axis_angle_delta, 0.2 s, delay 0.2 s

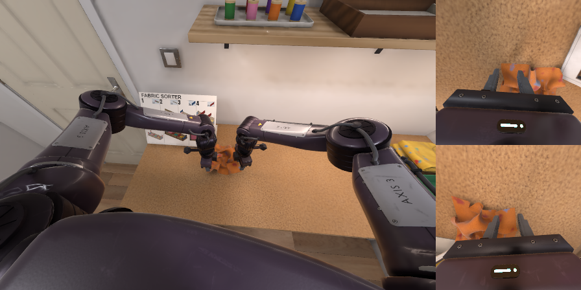R 508 0 55, 1 0 -100, -88 -47 -1, 40. L 460 159 55, 1 0 -100, 98 17 1, 40. Base. Camera 128 20 729, 57 15 -81, 26 -97 0

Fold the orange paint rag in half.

right position: 0.0 0.0 -1.5
left position: 0.0 0.0 -1.6
base: 0.0 0.0 0.0
